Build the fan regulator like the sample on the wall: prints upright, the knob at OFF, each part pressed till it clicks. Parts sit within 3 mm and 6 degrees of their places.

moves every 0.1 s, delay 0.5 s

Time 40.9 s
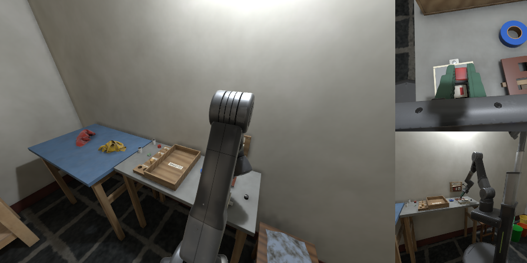C528 R515656391442576530546500589017e521530337

hold
hold
hold
R499500499
R499502499
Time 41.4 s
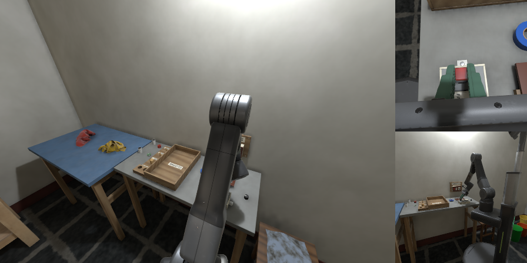C528 R513660389441575529544500590017e522532339

R500503499
R500503500
R499504500
R499504499
R499504499
R500504499
R499505499
R499505499
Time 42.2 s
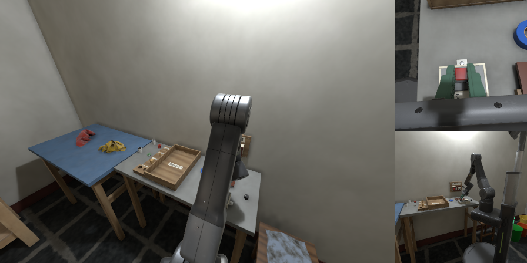C528 R513662390441576529544500590017e523533341

R499505499
R499506499
R499505499
R499506499
R499507500499500500500
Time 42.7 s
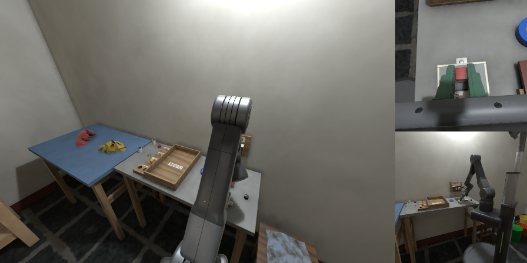C528 R513664389441575529544500590017e524534343

R499508500
R499508499
R499505499
hold
R499503499
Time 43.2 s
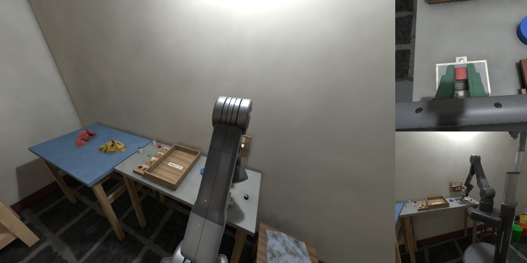C528 R513666390441575529544500590017e525536345

R499502499
R499500499
R499499499
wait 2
R499499499500500500510
R499500499500500500509
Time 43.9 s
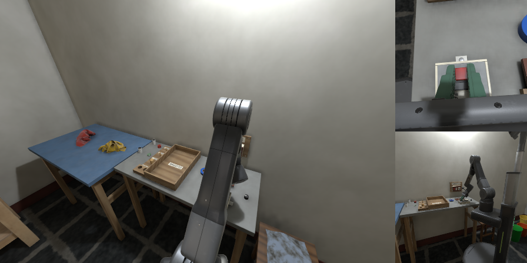C528 R513667389441575529544500590017e525536345

hold
hold
hold
hold
hold
R499488499
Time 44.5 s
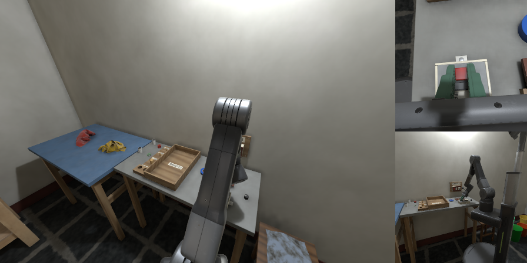C528 R513667389441576528544501590026e525536345

R502478501
R512474511
R525476523499500500540
R533485531499500499540
R536495534500500498540
R537500535500500498540
R535502533500500498540
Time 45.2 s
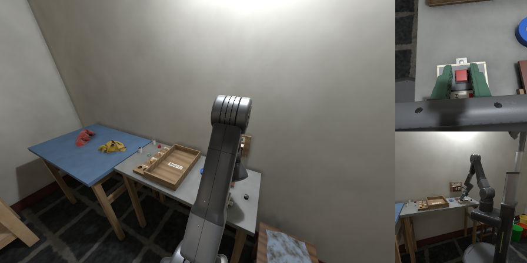C528 R514661390441576528544501590026e523532340

R529506526500499498540
R520509518500499498500
R511510511
R505509505500501499500
hold
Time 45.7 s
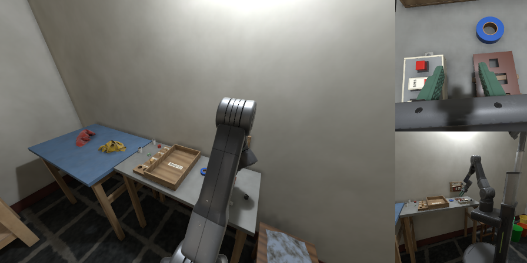C528 R533656408443577527544501590066e530539347

R500501499
hold
hold
R498507501
R497516503
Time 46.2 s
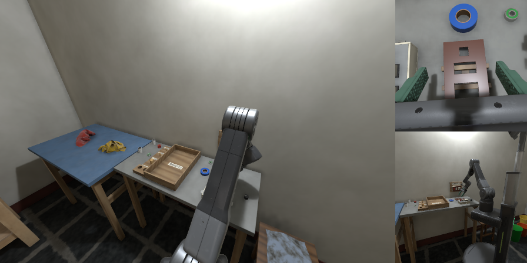C528 R541661416444579526543501590102e534545352

R497519504
R497518502
R498514500
R499510499
R499506499
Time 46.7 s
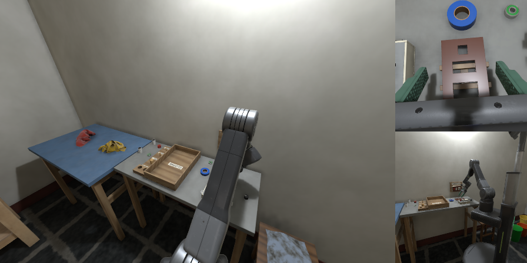C528 R541665417444579526543500590102e534547354

R499504499500500500471
hold
R499500500
R499500499
hold
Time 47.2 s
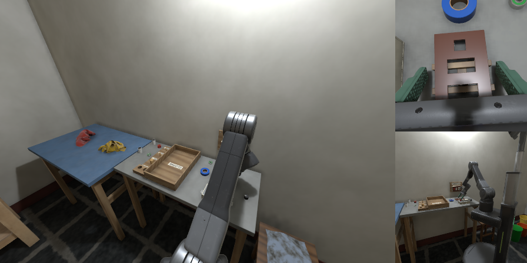C528 R540672418444579527543500590102e536552357

hold
hold
R499488498
R497476496
R492467486
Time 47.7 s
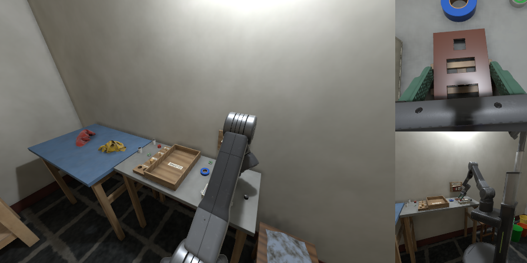C528 R540673418444579526543500590085e536552358

R486465474
R482474463
R478487456
R477497453
R478500454
R481503462
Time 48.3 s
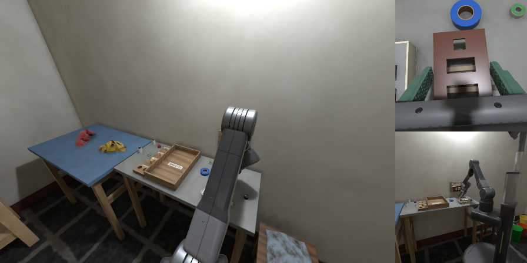C528 R537661412445579527544500590085e531542349

R486506471
R492508483
R496508493
R498505498
R499502499
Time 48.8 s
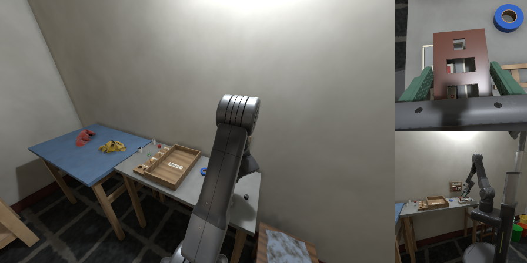C528 R526658389445579527544500590085e526531337

hold
hold
hold
R499500499
R499502499
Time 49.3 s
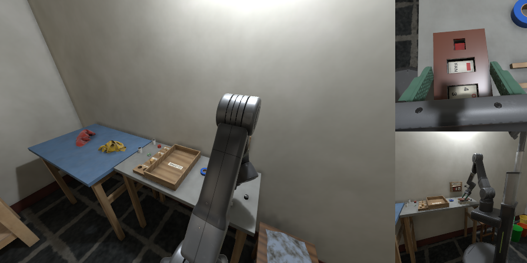C528 R524662384444579526543500590085e527532337

R499504499
R499504499
R499504499
R500504499
R500504499
R499504499
R499504499
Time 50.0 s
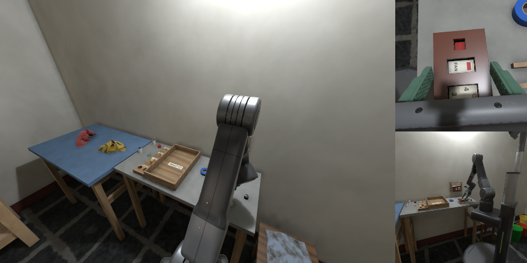C528 R524663384444579526543500590085e527533339

R499504500
R499504499
R499504499
R499504499
R499506499
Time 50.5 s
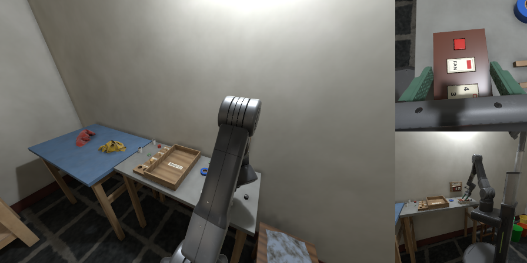C528 R524666384444579526543500590085e529534341

R499508499
R499509499
hold
R499508499
R499506499
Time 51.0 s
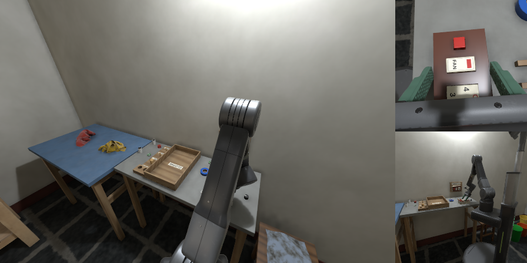C528 R524667384444578527543500590085e530535342

R499504499
R499502499
R499499499
R499498499
hold
hold
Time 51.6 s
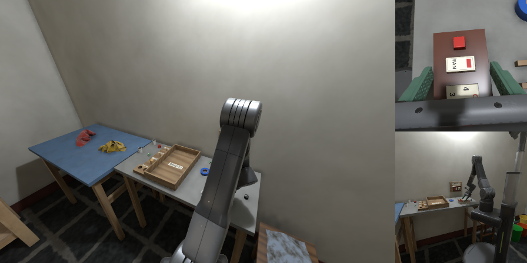C528 R524668384444578527543500590085e530536342

R499499499500500500510
R499499499500500500509
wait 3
R499500499
hold
hold
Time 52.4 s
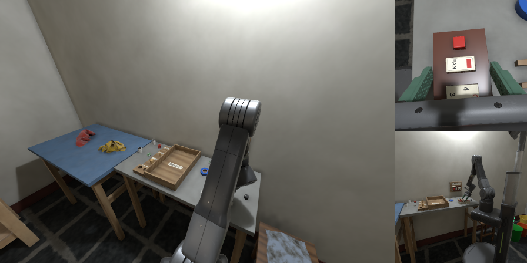C528 R524668384445579527543500590085e529535342

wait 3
R499490499
R502479499500501500500
R514474498500505499500
R529476497499510499460
R539483496499513499460
